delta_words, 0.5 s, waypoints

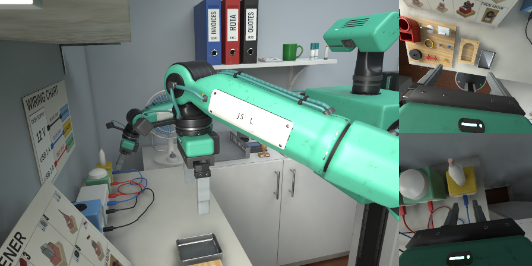R -347 454 1059, -43 90 -11, -22 1 97, 34. L -15 265 481, 0 100 0, -23 0 97, 110. Base. Camera 523, -1 29 96, 100 3 0

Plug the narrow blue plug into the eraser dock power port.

R right 94 up 73 away 22 tipaway 0 L right 1 B500500500
